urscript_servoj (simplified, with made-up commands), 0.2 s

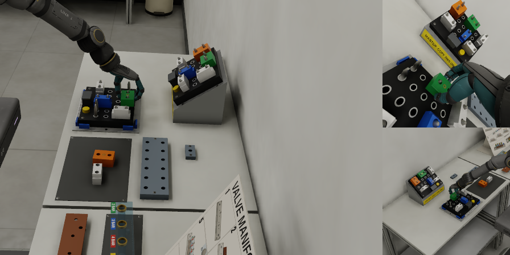R joints -28 21 -2 111 -47 20 67, 505 186 61, 1 1 -100, 100 1 1, 35, tips 13 15 105, 18 62 105, 4 63 105. Torso joints 525. Base. Camera 568 -1222 880, 8 83 -55, 100 -5 8
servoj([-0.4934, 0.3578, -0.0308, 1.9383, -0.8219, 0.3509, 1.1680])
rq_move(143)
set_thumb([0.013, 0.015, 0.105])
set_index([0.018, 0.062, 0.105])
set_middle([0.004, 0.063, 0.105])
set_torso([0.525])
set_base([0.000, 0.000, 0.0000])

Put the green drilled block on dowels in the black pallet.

servoj([-0.5100, 0.3733, -0.0501, 1.9424, -0.8478, 0.3325, 1.2009])
rq_move(190)
set_thumb([0.014, 0.030, 0.102])
set_index([0.017, 0.053, 0.103])
set_middle([0.004, 0.058, 0.104])
set_base([0.000, 0.000, -0.0006])
